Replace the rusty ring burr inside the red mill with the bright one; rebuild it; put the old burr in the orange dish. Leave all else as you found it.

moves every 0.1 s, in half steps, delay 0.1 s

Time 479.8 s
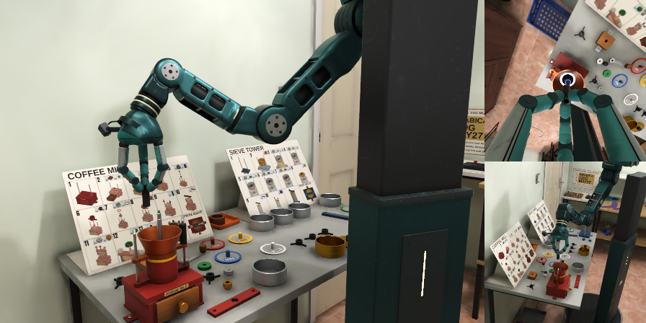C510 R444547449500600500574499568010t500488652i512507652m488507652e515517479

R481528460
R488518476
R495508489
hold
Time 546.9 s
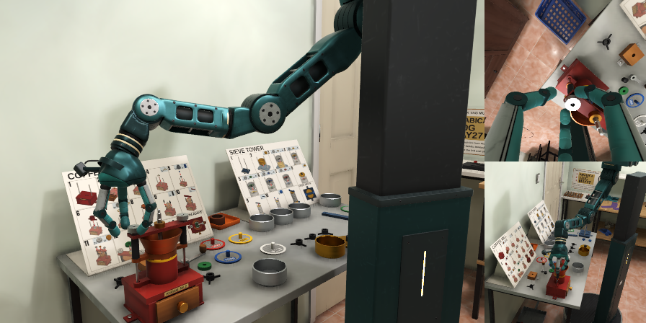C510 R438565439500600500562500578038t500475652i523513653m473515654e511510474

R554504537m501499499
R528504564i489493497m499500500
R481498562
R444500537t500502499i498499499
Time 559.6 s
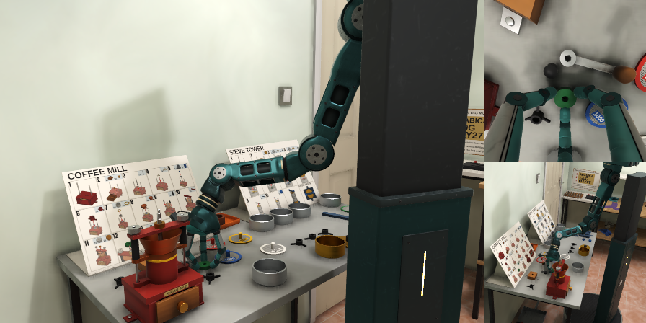C510 R471613499500600500579500562034t500475652i522513652m478512652e548537500

R500448500
R497436491500498500500
R491424476
R484414460500496500500
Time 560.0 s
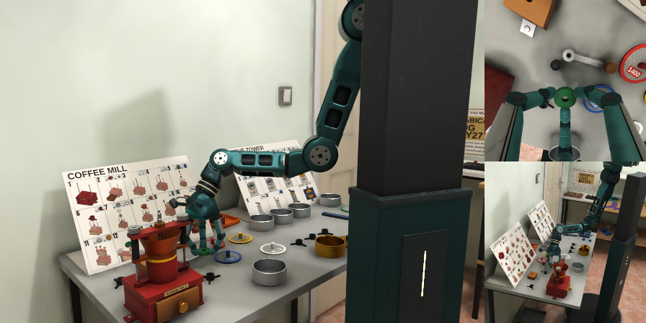C510 R470601497499600500578500563034t500475652i522513652m478513652e550538499

R479408448
R478404444500496497500
R476402443
R478404444500496500500
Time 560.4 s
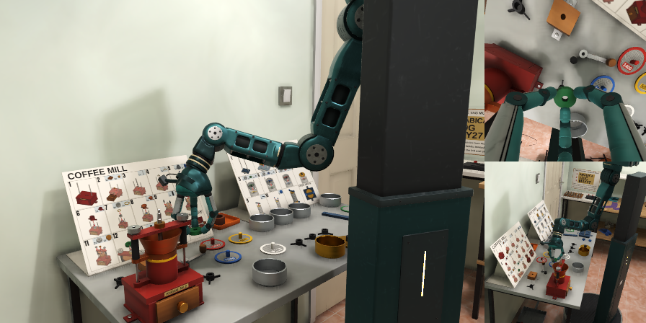C510 R467584488500600500577500564033t500475652i521512652m479512652e546537497

R479408446
R480418450
R481428454499498499500
R479442451
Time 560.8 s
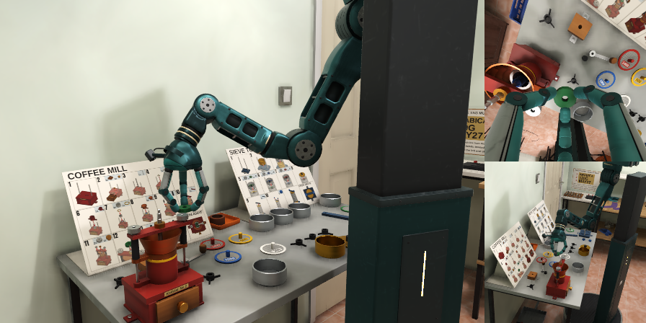C510 R462565477499600500576500566033t500475652i521512652m479512652e537533493

R476450440
R471462426
R466474414
R468488420
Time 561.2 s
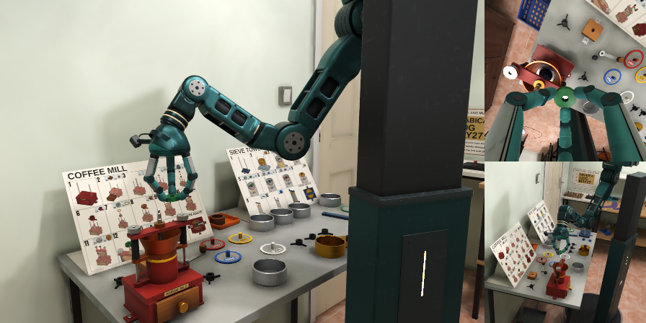C510 R457555465500600500575500566033t500475652i521512652m479512652e528528487

R476498440
R487502466
hold
hold
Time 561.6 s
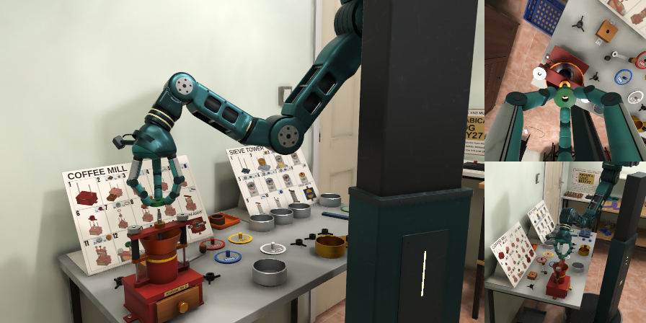C510 R452554452501600500575499566033t500475652i521512652m479512652e523523481

R501500501
hold
hold
hold
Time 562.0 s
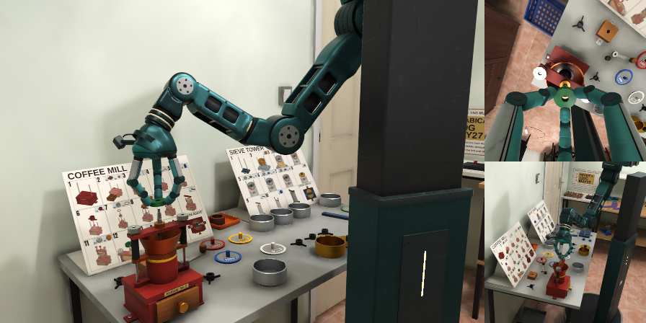C510 R452554452500600500575500566033t500475652i521512652m479512652e523523481

hold
hold
R500510500i494495497m505497498
R500520500i494495497
R500524500i495495497
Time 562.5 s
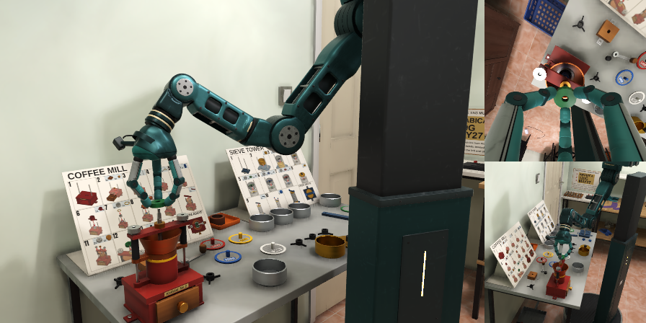C510 R452555452500600500575500566033t500475652i521512652m479512652e523523481

R500524500i495495497
R499526501i495495498m505496498
R501530501i495495498
R501526501i495495498
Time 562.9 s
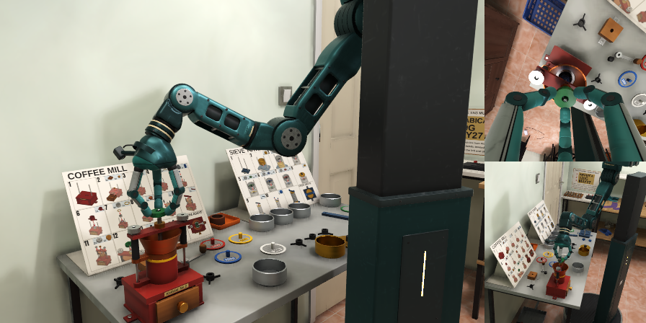C510 R452560452500600500575500566033t500475652i521512652m479512652e524525481

R500520500i495495497
R500510500i495495497
Ri495495498m505496498
Ri495495498m505496498
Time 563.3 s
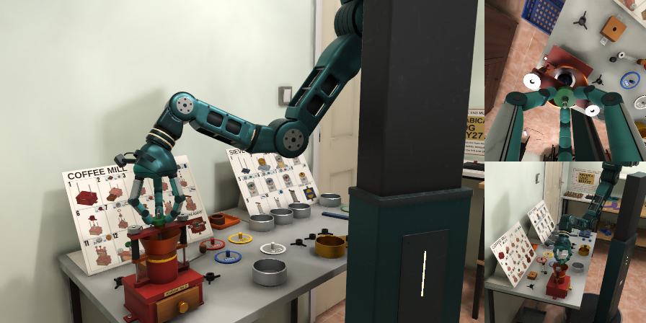C510 R452564452500600500575500566033t500475652i521512652m479512652e525526482

Ri495495498m505496498
Ri495495498m505496498
Ri495495498m505496498
Ri495495498m505496498
Ri495495497
Ri495495497
Ri495495497
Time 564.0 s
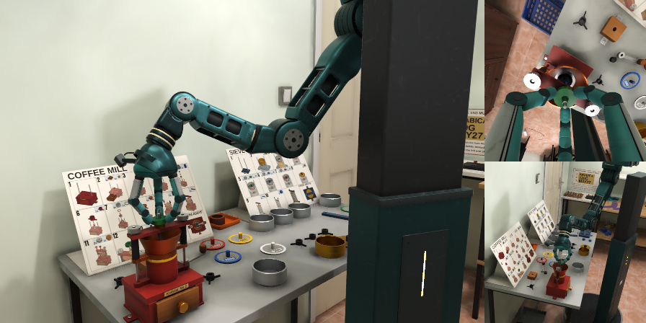C510 R452564452500600500575500566033t500475652i521512652m479512652e526526482

Rt500503499i496496499m504497499
Rt500501500i499499500m501499500
R500500500500498500500t500499500i501500500m499500500
Rt500499500i501501500m499501500
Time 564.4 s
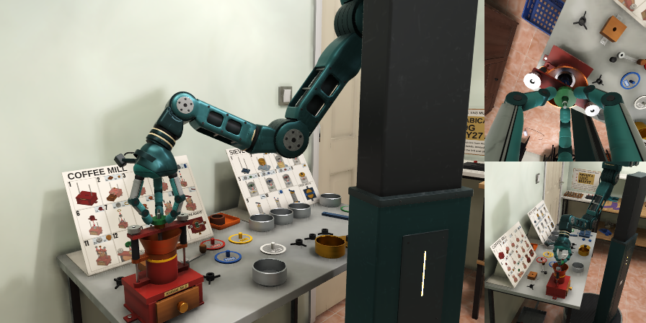C510 R452564452500600500575500566034t500475652i522513652m478512652e526526482

R500496500500500500500t500498500i502501500m498501500
R500482500t500498500
R500464500m498501500
R501452507t500498500i502501500m498501500
